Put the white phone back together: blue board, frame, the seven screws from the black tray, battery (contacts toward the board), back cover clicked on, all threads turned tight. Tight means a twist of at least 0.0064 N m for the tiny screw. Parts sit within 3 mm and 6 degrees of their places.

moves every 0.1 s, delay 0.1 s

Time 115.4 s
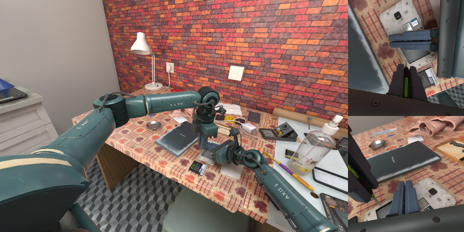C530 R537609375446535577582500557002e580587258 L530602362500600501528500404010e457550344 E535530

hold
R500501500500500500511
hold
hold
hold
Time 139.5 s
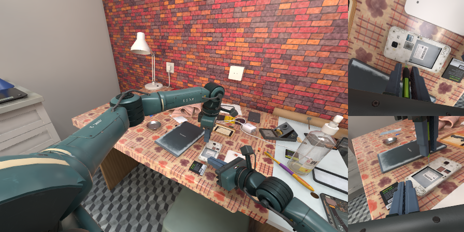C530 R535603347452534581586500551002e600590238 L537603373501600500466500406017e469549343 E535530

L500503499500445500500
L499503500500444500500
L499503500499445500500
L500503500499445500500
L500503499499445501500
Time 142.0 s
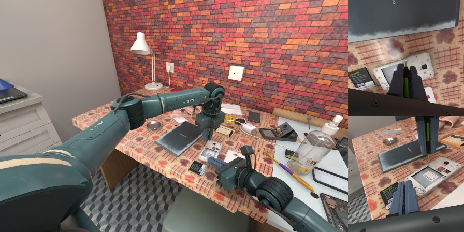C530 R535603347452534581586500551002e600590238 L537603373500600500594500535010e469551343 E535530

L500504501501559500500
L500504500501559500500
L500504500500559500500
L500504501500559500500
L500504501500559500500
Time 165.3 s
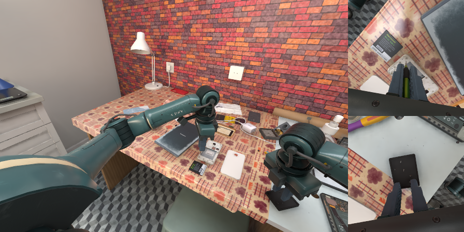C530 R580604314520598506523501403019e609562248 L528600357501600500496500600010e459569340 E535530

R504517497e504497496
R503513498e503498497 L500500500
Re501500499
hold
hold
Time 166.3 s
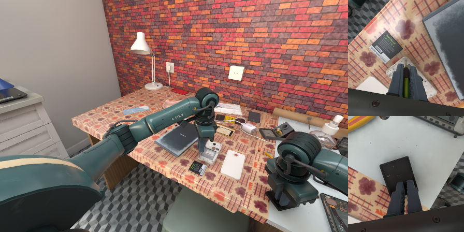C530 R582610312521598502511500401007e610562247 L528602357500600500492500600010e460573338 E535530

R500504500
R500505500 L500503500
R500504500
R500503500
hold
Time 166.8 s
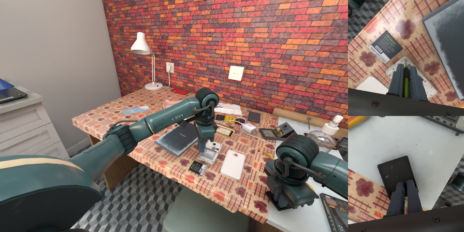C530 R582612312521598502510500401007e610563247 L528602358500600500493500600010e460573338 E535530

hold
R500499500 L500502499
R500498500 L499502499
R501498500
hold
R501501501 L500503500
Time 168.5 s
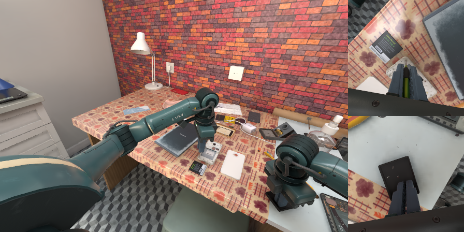C530 R582612312520598502510500401004e610563247 L528602357500600500493500600010e460573338 E535530

hold
R500497500
R500486501500499500500 L499502499
R499479502499496500500
R497485502498489501500
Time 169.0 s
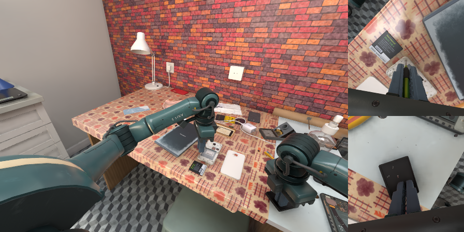C530 R582610312521598502511500401004e610562247 L528602357500600500493500600010e460573338 E535530

R496495501496484502500
R496500501496481503500
R495500502496480503500
R495500502496480502500
R495500502496481502500
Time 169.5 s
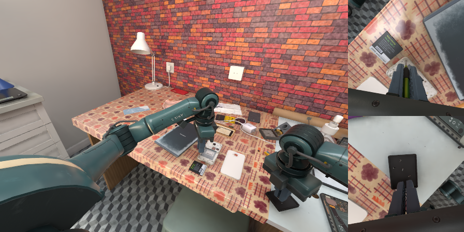C530 R580606313517599501538495408004e610559248 L528602357500600500493500600010e460573338 E535530

R495500502497481502500
R495500502497480502500 L499502500500500500500
R495501502497480502500
R495501502497480503500
R495501502497480503500
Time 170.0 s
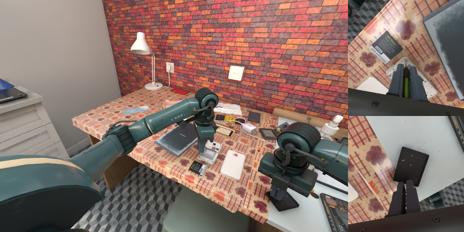C530 R577606314513599501568492427004e609558250 L528602357500600500493500600010e460573338 E535530

R495500502497480503500
R495500502497481502500
R495500502498481502500
R495500502498481503500
R495500502498480503500
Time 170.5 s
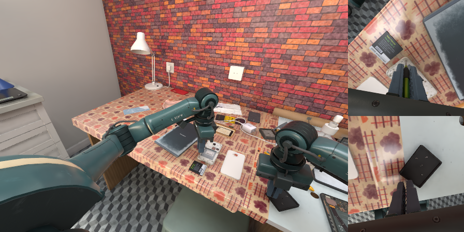C530 R575606315508600500590492456004e608557251 L528602357500600500493500600010e460573338 E535530

R495501502498480503500
R494501502499480503500
R495500502499480503500
R495500502499480502500
R495500502499481502500
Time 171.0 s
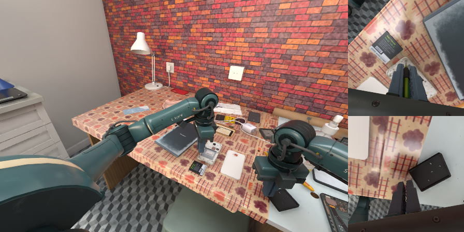C530 R572606316503600499600497495004e607557252 L528602357500600500493500600010e460573338 E535530

R495500502499481503500
R495500502499480503500
R495500502500480503500
R495500502500480503500
R495500502500480503500
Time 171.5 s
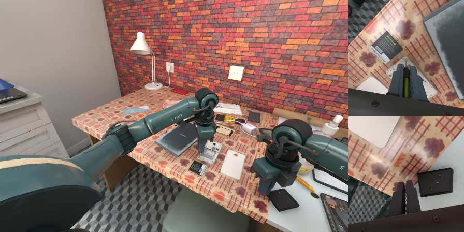C530 R569606317499600498595502530004e607556253 L528602357500600500493500600010e460573338 E535530

R495500502500480503500
R495500502500480503500
R495500502500481503500
R495501502500481503500
R495501502501480503500
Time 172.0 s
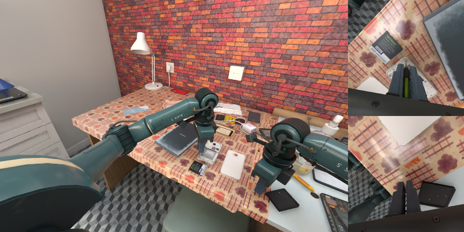C530 R567606318494600497578506562004e605556254 L528602357500600500493500600010e460573338 E535530

R495501502501480504500
R495500502501480504500
R495500502501481503500
R495500502501481503500
R495500502502480503500
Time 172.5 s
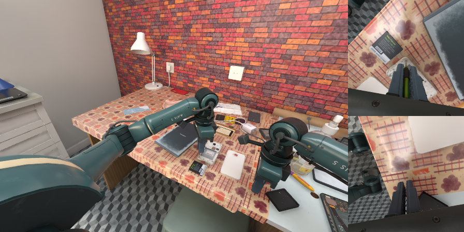C530 R564606319490599496551509586004e604557255 L528602357500600500493500600010e460573338 E535530

R495500502502480503500
R495500502502480503500
R495500502502481504500
R495501502502481504500
R495501502502480504500
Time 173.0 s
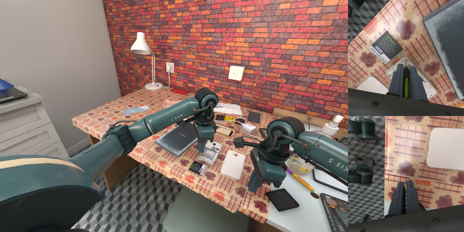C530 R561606320485599495517507598004e603557256 L528602357500600500493500600010e460573338 E535530

R495500502503480503500
R495500502503481503500
R495502501503481503500
R495505501503483504500
R496509501502486503500
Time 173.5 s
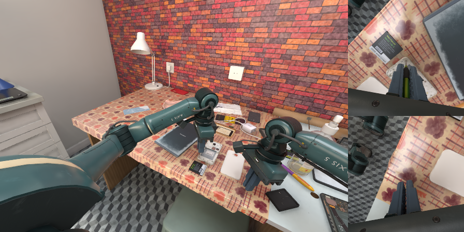C530 R559607321481598495482502598004e602558256 L528602357500600500493500600010e460573338 E535530

R498514501
R500516501500498500500
R500512500
R500506500
R500502500
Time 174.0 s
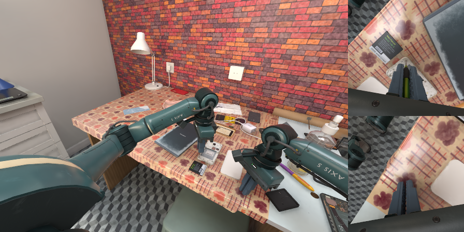C530 R558613321480598494472500596004e601561257 L528602357500600500493500600010e460573338 E535530

hold
hold
R500501500500500500510 L500503500
R500501500500500500505 L500504500500504500500
R500497500 L500503500500522500500e495490504
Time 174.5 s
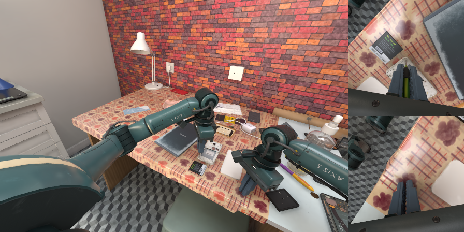C530 R558613321480598494472500596006e601561257 L528602357500600500493500600010e460573338 E535530

R500493501500500500507 L500503500500542500500e490478508
R500491501 L500503500500553500500e489472509
R500493500 L500503500500555500500
R500496500 L500503500500556500500
L500503500500556500500
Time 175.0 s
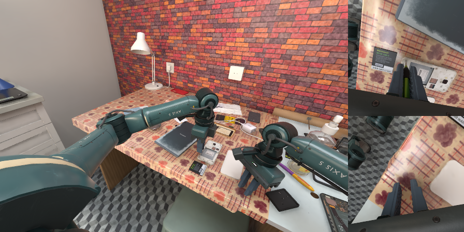C530 R558610321480598494472500596018e602560257 L528602357500600500558500582010e456564341 E535530

L500503500500556500500
L500503501500556500500
L500503501501555500500
L500503500501555499500
L500503500500556499500
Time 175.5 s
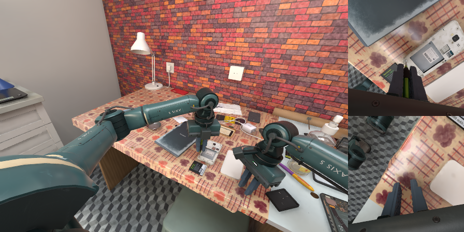C530 R558609321480598494472500596018e602560257 L527602357500600500599500487010e455561342 E535530

L500503501500556500500
L501503501500556500500
L501503500501556500500
L500503500501556499500
L500503500500556499500
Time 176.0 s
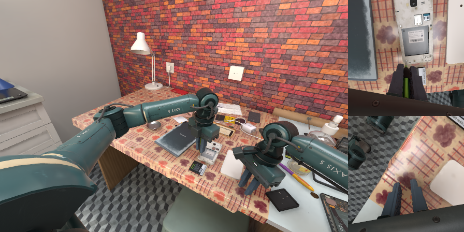C530 R558609321480598494472500596018e602560257 L527602357500600500552500415010e455559342 E535530

L501503500500556500500
L501503500500555500500
L501503500500556500500
L500503500500556500500
L500503500500556500500
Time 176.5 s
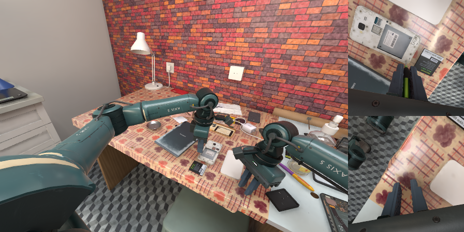C530 R558609321480598494472500596018e602560257 L527602357500600500457500410010e455557343 E535530

L500503500500556500500
L500503500500556500500
L500503500500556500500
L500503500500555500500
L500503500500556500500
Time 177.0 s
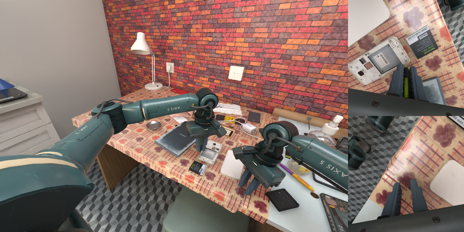C530 R558609321480598494472500596018e602560257 L527602357500600500401500486010e454556343 E535530

L500502500500556500500
L500502500500556500500
L500503500500556500500
L500503500500552500500
L500502500500534500500
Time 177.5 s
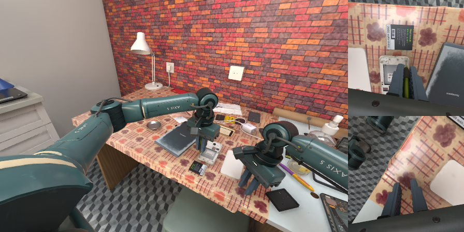C530 R558609321480598494472500596018e602560257 L528602357500600500442500581010e454554343 E535530

hold
hold
hold
R501499500 L500503500500497500510
R505493498499503499500 L500503500500478500507
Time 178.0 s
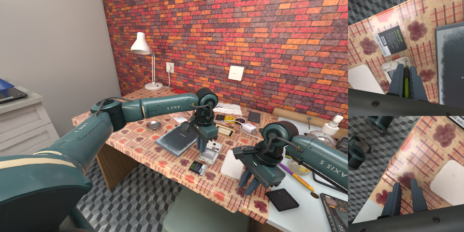C530 R558609321480598494472500596018e602560257 L528602357500600500459501591010e454554343 E535530

R508487496499507499500 L499503500500456501500
R507489497498512498500 L499503500500444501500
R503495499498516497500 L500503500499442500500
R501499500498518497500 L500503500499442500500
R501500500498519497500 L499503500499442500500
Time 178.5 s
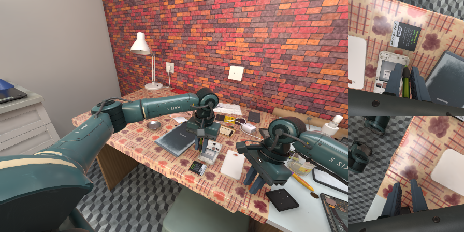C530 R560605320482598495491503600018e604557255 L528602357500600500405500533017e454555343 E535530

R501500501498519497500 L500503500500442500500
R500500501498519497500 L499503500500442500500
R500500500498518497500 L499503500499442500500
R501500500498519497500 L499503500499442500500e500501500
R501500501499519497500 L500503500499442501500
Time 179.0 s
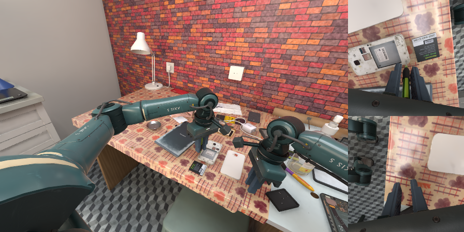C530 R561605320486599497525506597018e604557256 L528602357501600500423500436017e454557343 E535530

R501500501499519497500 L500503500499442501500
R501499500499518498500 L500504500500442500500
R501499500499518498500 L499504500500442500500
R501500501499519497500 L499504500499442500500
R501500501499519497500 L500504500499442500500
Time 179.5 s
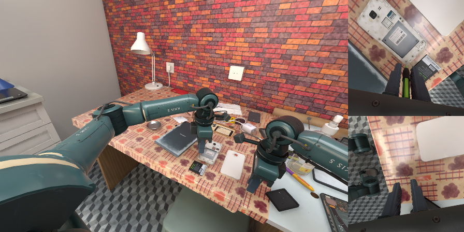C530 R561605320490599499557506582018e604556256 L528602357500600500515500401017e455558343 E535530

R500500501499519498500 L500504500499442501500
R500500501500519498500 L500504499499442501500
R500500501500519498500 L500504500500441501500
R501500500500518498500 L500504500500442500500
R501500500500518498500 L499504499499442500500
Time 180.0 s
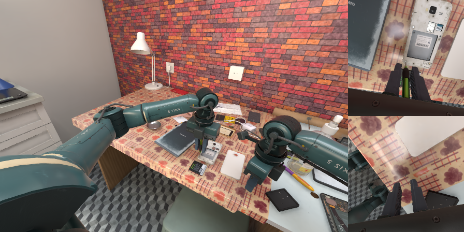C530 R561605321494600501581504558018e604556256 L528602357500600500593500463017e455560342 E535530

R501500501500519498500 L499504499499442500500
R500500501500519498500 L499504500499442501500
R500501501500519498500 L500504500499442501500
R499504503501517498500 L500504500499442501500
R497507505501513499500 L499504500500442500500
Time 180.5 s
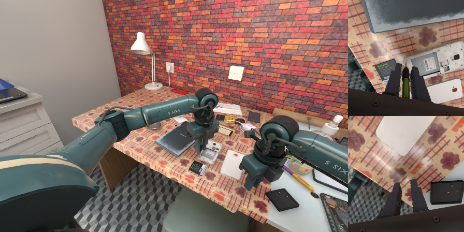C530 R562605321498600502595501531018e603556256 L528602357500600500585500552017e456562342 E535530

R495512508500507499500 L499504500500442500500
R494514510500503500500 L500505500499449500482
R496510507 L500505500499488501500
R499504503 L500504500500530501500
L499504500500553501500
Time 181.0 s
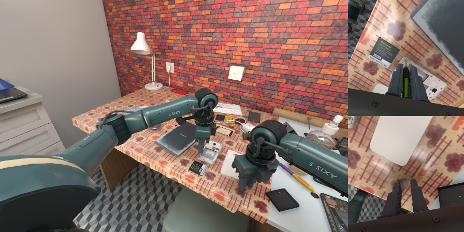C530 R559610324499600503598500518018e600558259 L528602357500600500531500595011e456564341 E535530

L499504500500558500500
L500504500500559500500
L500504500501559500500
L500504500501559500500
L500504501500559500500
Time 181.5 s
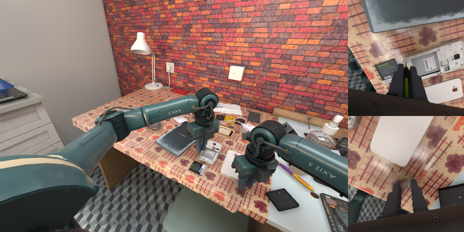C530 R559610324499600503598500518018e600558259 L528602357500600500595500533010e456562342 E535530

L500504501500559500500
L500504500500559500500
L500504500501559500500
L500504500501559500500
L500504500500559500500
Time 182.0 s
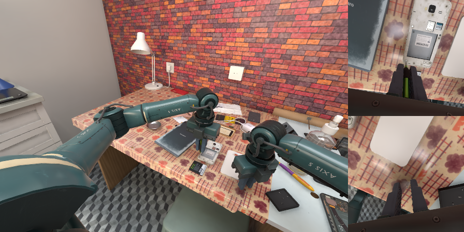C530 R559610324499600503598500518018e600558259 L528602357500600500575500434010e455559342 E535530

L500504500500559500500
L500504500500559500500
L500504500500559500500
L500504500500559500500
L500504500500559500500
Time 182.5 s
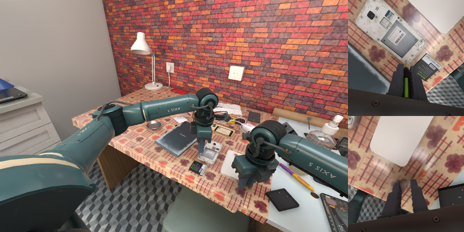C530 R560610324499600503598500518018e600558259 L527602357500600500471500404010e455557343 E535530

L500504500500559500500
L500504500500559500500
L500504500500559500500
L500504500500559500500
L500504500500559500500
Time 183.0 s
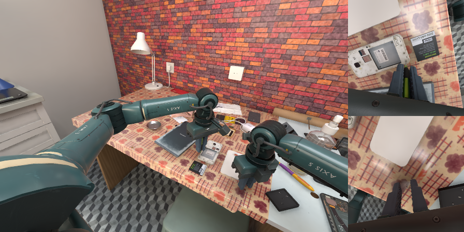C530 R560610324499600503598500518018e600558259 L528602357500600500406500467010e454556343 E535530

L500504500500559501500
L500504500500559501500
L500504500500559500500
L500504500500559500500
L500504500500555500500
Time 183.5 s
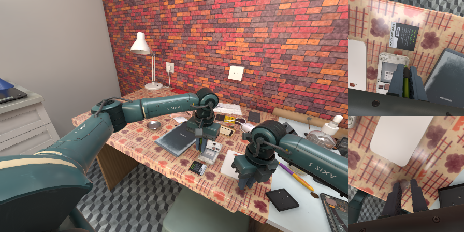C530 R559610324499600503598500518018e600558259 L528602357500600500424500565010e454554343 E535530

L500504500500536500500
L499504500500515500500
hold
hold
hold
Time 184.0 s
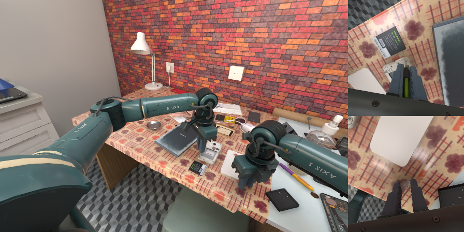C530 R559610324499600503598500518018e600558259 L528602357501600500468500595010e454554343 E535530

R500503500500495500497
R499505500500491500496
R499505500
R499504500500498500497
R500504500
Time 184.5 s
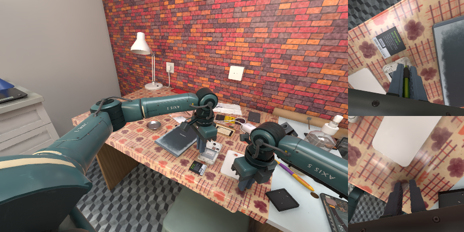C530 R559611324499600503597500526014e600558259 L528602357501600500468500595010e454554343 E535530

R500504500500500500497
R501505501
R501505501
R500503500
hold
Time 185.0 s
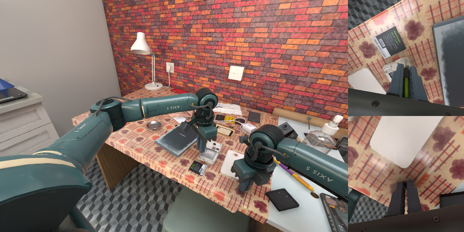C530 R559613324499600504597500526006e600559259 L528602357501600500468500595010e454554343 E535530

hold
R500502500499499500494
hold
hold
hold
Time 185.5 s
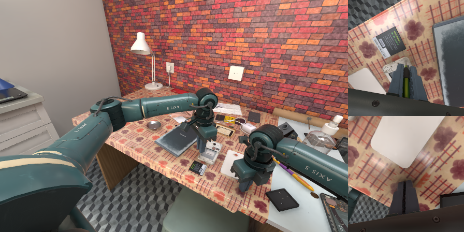C530 R559613324499600503596500527002e600559259 L528602357501600500468500595010e454554343 E535530

hold
hold
R500491502501500500500 L500504500500478501510
R500482504502500500500 L500504500500456501507
R498479509508500502500 L500504500499446500500
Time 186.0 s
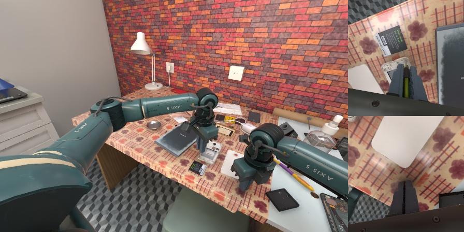C530 R559609325499600504596500527002e600557259 L528602357500600500442500581017e454554343 E535530

R497485514514499505500 L499504500499445500500
R497488517517499506500 L499504500499445501500
R497489518517499506500 L499504500499445501500
R496490519517499506500 L499504500500445500500
R496491520517499506500 L499504500500445500500
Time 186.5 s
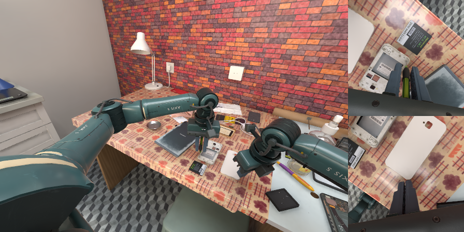C530 R558603333489594532596501528002e605559254 L528602357500600500400500497017e454556343 E535530

R496493520517499506500 L500504500499445500500
R496494520518499506500 L500504500499445500500
R496496520518499506500 L499504500499445501500e500500500
R497496521518499506500 L499504500499445501500e500500500
R497498522518499506500 L499504500500445500500e499504499
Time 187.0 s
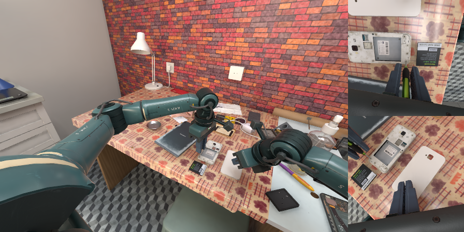C530 R556599344480578559595502530002e608565249 L528602357500600500446500416017e455556343 E535530

R497499521518499506500 L500504500500445500500e500506499
R496499521517499505500 L500504500499445500500
R496498521517499505500 L500504500499445500500
R496498521518499506500 L499504500499445501500
R497499519518499506500 L499504500499445501500
